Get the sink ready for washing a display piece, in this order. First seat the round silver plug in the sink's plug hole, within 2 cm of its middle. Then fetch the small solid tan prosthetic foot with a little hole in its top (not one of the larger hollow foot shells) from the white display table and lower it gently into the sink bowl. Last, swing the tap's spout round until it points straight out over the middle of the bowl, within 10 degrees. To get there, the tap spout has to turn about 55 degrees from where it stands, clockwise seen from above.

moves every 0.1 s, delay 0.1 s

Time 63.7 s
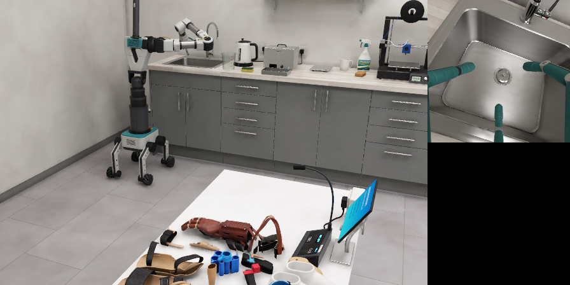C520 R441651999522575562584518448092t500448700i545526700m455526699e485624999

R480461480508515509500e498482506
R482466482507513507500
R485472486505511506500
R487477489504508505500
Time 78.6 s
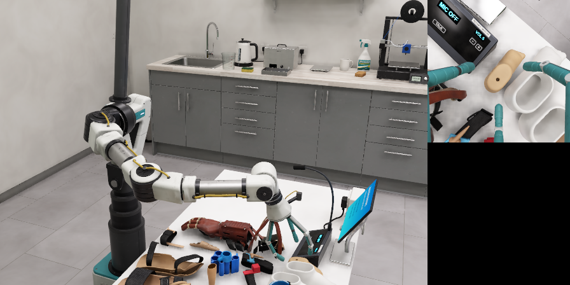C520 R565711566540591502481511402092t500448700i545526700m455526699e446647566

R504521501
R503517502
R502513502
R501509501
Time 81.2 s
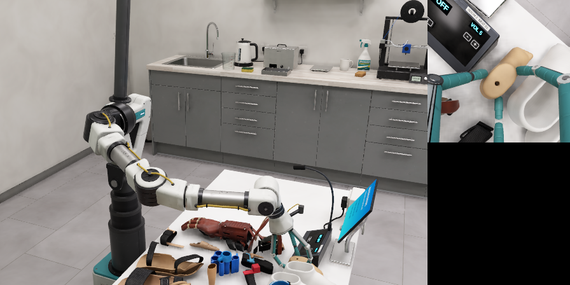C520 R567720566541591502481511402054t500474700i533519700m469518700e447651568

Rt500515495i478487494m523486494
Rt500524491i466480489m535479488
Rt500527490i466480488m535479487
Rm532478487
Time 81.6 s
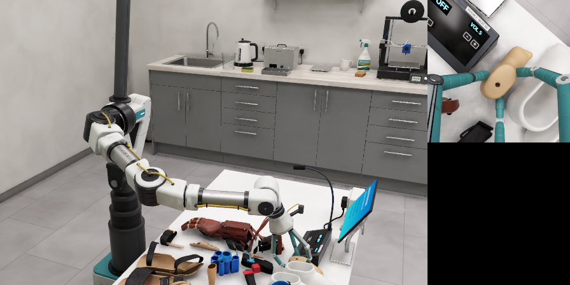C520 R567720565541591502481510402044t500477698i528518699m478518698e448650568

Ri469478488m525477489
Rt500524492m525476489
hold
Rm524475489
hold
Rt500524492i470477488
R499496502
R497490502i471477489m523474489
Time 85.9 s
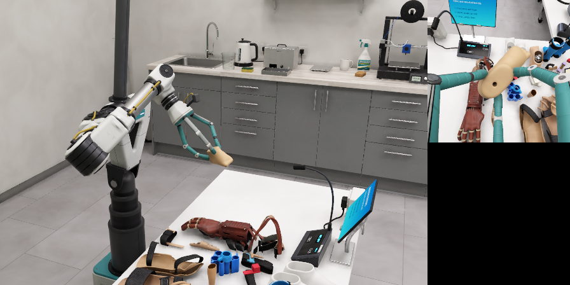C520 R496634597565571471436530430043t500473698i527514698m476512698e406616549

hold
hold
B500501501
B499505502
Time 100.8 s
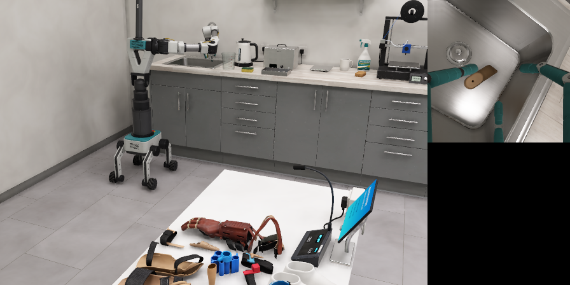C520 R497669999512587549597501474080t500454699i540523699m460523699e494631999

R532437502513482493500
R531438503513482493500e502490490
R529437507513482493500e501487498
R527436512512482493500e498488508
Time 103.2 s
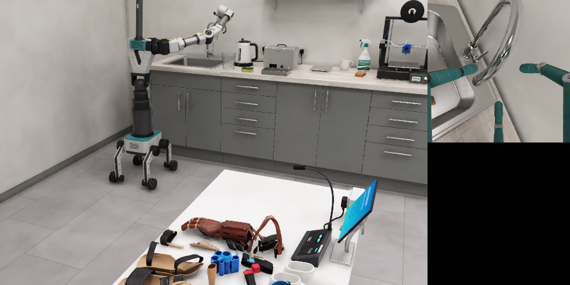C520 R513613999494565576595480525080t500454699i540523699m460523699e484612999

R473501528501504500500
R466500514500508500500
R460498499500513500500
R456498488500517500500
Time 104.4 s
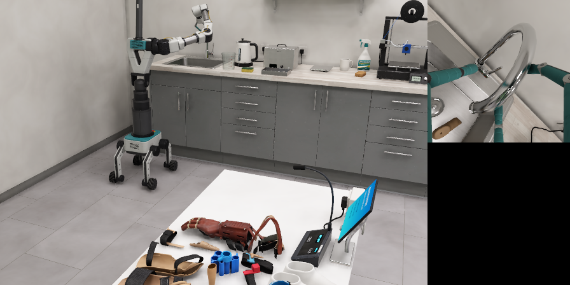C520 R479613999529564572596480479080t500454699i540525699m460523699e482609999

R475499505500510500500
R481499504500507500500
R486498503500505500500
hold
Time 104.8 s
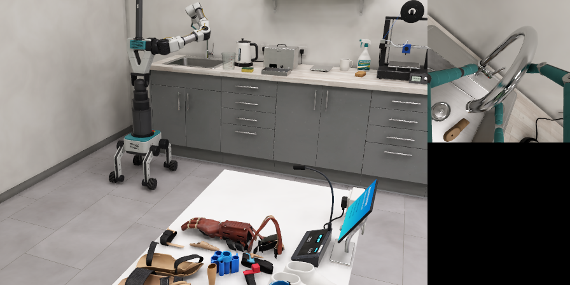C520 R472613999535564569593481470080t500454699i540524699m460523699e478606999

R495498500i500498501
hold
hold
R496495495
R494490489
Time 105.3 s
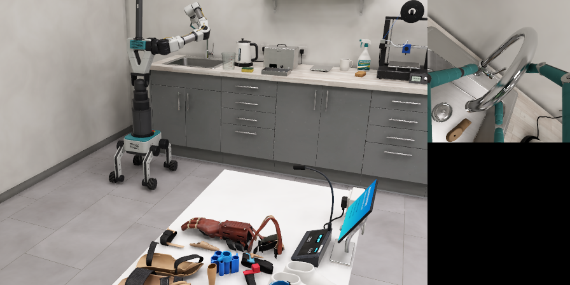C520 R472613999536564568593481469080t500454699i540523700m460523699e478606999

R492482480i500498499
R489477471
R484479459
R479484449
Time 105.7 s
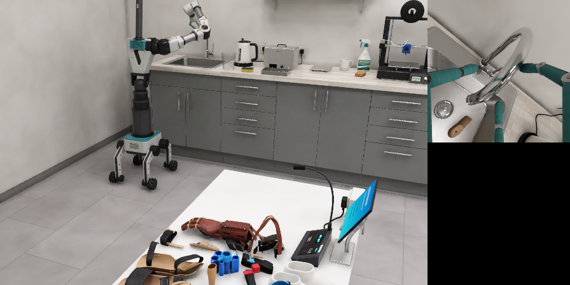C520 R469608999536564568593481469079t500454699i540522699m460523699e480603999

R476491443i500501500
R476495443i500502500
R477499448
R480501455
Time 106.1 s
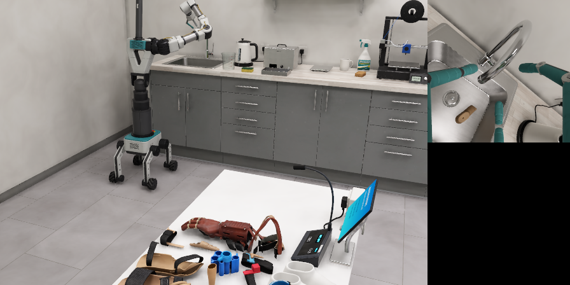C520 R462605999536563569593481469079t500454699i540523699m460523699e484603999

R483501464
R487500472
R491499482
R495499490
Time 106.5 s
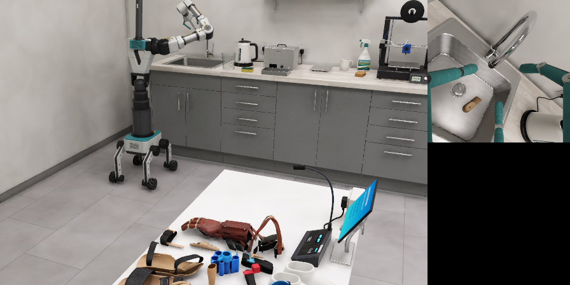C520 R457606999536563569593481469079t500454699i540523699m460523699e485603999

hold
hold
hold
hold
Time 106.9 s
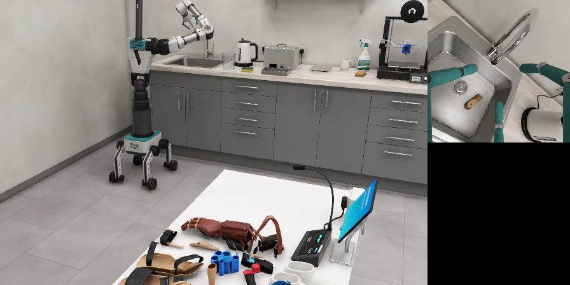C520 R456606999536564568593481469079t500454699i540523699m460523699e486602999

hold
hold
hold
hold
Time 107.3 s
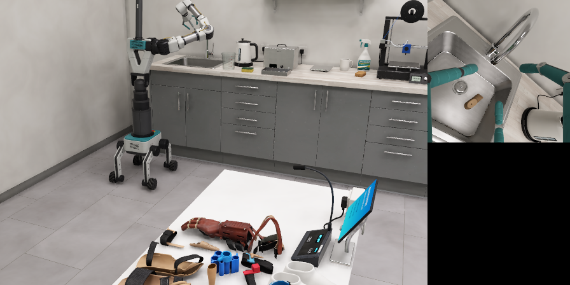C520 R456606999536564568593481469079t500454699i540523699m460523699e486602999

hold
hold
hold
hold
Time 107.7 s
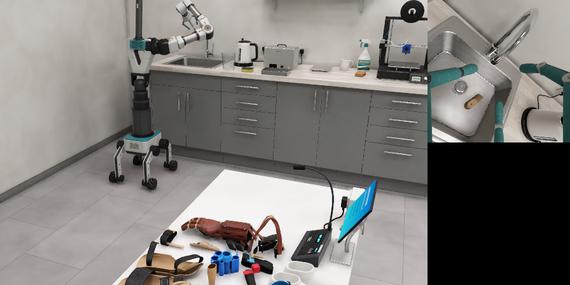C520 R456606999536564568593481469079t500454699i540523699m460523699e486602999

done
